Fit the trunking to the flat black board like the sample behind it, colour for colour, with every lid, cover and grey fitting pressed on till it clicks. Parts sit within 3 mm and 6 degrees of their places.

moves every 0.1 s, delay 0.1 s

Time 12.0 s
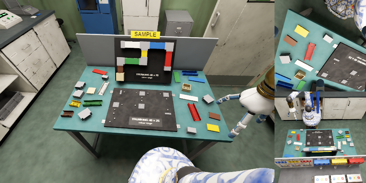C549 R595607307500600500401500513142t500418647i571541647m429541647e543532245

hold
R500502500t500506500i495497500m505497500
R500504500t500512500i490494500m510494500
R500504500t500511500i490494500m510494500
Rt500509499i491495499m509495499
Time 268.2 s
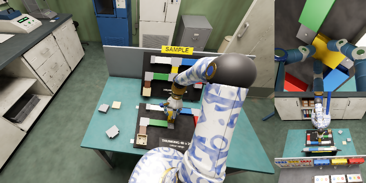C549 R554671346498597478515522596028t500483643i523508647m477508647e555549305

R501504500
R500505500
R500505500
R500504500
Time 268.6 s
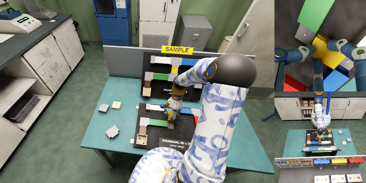C549 R554673346497598479514522597028t500483643i523508647m477508647e556550305

R500507500
R500510500
R500513499
R500514498
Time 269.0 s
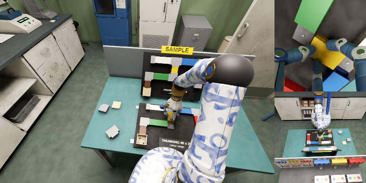C549 R554675346497598479514521597028t500483643i523506645m476506645e556551307

R500512498t500497501i490503498m510503498
R500510498i492504500m509504500
R500504498t500497502
R500498497
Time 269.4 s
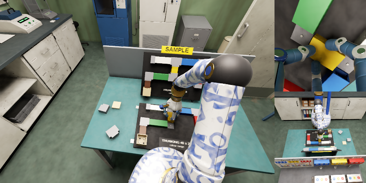C549 R554676347497598479515521597028t500483643i524504644m476504644e557552308

R500495498
R500495499i491502498m508502498
R500496500m509500497
Rt500501499i489499496m510499496
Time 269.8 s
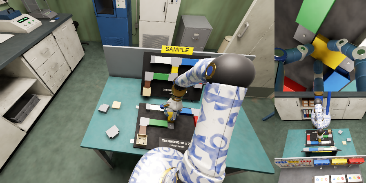C549 R554674346497598479514521597031t500480645i523509646m477509647e556550306

Rt500502499i488498496m511498496
R500500500t500503499i487497495m512497495
Rm513497495
hold
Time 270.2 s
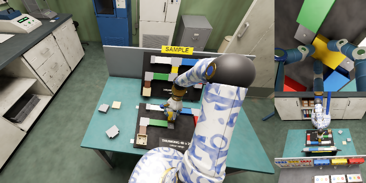C549 R554673346497598479514522597029t500482644i523508646m477508646e556550306

hold
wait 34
R500502500t500498500i490498496m510498496
R500504500t500489502i499503499m501503499
Rt500478503i511510500m490510500
